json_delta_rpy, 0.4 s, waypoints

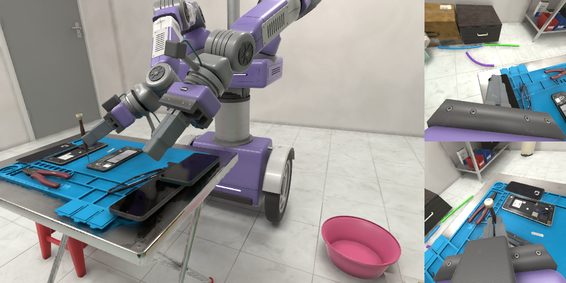R 664 -99 78, 50 -69 -53, -81 -59 0, 7. L 753 169 121, 70 -31 -64, -40 -92 0, 0. Camera 1045 421 272, -84 -42 -35, -44 90 -4

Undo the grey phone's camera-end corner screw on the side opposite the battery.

{"right": {"position": {"x": -0.1, "y": -0.8, "z": -2.4}, "grip": 0.00}, "left": {"position": {"x": 0.0, "y": 0.0, "z": 0.1}}}
